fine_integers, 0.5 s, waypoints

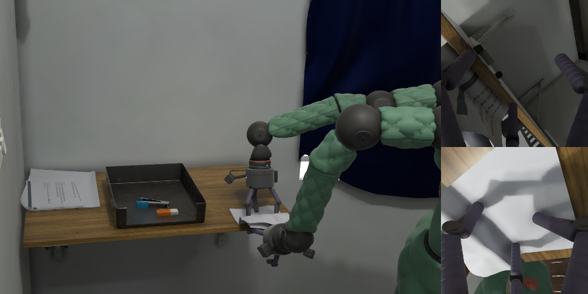R 584 105 854, -14 15 -98, 68 -70 -21, 83. L 534 159 813, 62 -63 -47, -33 33 -88, 102. Camera -119 1610 1591, 47 -83 -30, -86 -50 4
58427,10499,85351,-27266,-11131,1150,8323,53378,15858,81279,-9123,22226,-13359,10200

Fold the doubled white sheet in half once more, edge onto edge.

58699,10214,85541,-26540,-10840,1606,8629,53350,15848,81276,-9098,22191,-13380,10200
